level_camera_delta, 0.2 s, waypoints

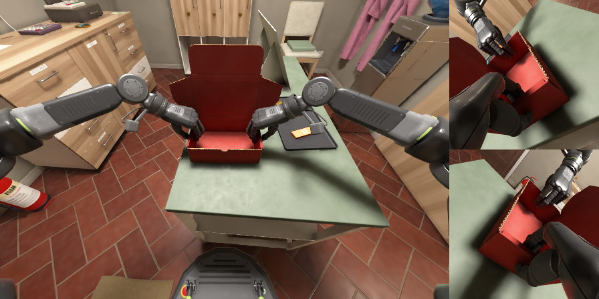R 113 391 356, -11 99 10, -99 -12 3, 5, tips 15 33 124, 23 53 125, 6 53 125, -10 43 56, -22 41 51. L -113 390 361, 11 99 10, -99 11 3, 4, tips 16 -37 123, 22 -56 123, 5 -56 123, -10 -45 58, -22 -41 51. Base. Head 0 41. Camera 442, 0 78 62, 100 0 0

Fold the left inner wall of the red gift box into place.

R499501500500500500495t500500500r501500501l500500500 L499512498498499499496t500500500r500500500l500500501 B500500500 E499500
